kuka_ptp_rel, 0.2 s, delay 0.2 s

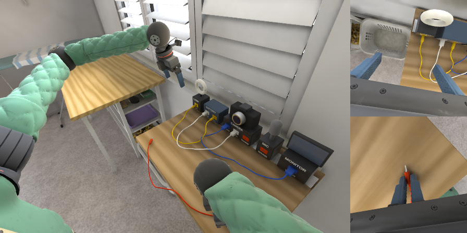R joints 110 23 -118 124 -97 68 -62, 600 19 14, 19 -6 -98, -31 -95 0, 10. L joints 126 84 -113 119 89 -91 50, 627 545 202, 20 6 -98, 28 -96 0, 110. Torso joints 538. Camera 459 -151 575, 16 76 -64, 95 -30 -12

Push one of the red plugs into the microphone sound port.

R: PTP_REL {A1 0.24, A2 0.05, A3 0.24, A4 -0.07, A5 0.42, A6 0.11, A7 -0.76}
R: GRIP(0.3)
